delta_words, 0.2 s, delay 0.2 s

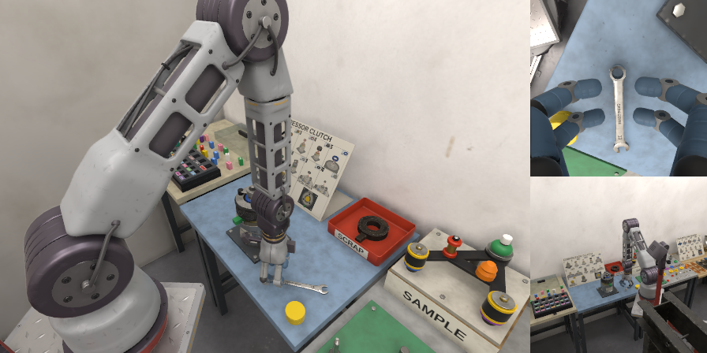R -7 673 504, 0 100 0, 27 0 96, 31, tips 18 -23 130, 18 24 131, -18 23 131, -18 -23 131. Base. Camera 709, -3 56 83, 100 6 0

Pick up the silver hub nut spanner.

R down 33 tipaway 0 close 1t500501500i500500500m500500500r500500500 B500500500
